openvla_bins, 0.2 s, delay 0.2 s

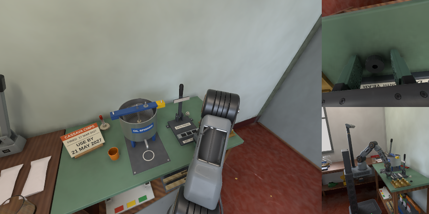R 249 240 856, 0 76 64, -92 25 -30, 52. Base. Head -27 40. Camera 749, 0 -77 -64

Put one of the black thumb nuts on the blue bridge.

128 128 128 128 128 128 0 128 128 128 128 128
